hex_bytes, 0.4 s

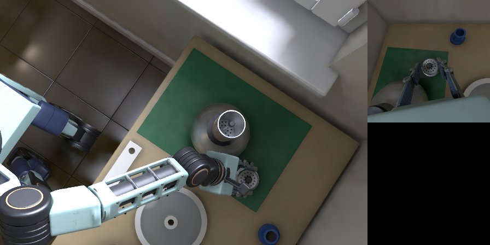R 182 1265 -45, 56 82 -13, -22 0 -97, 50. Base. Camera 1345, 1 100 8, 100 -1 0

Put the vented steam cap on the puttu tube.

7F17FB831800800800A3D800800800
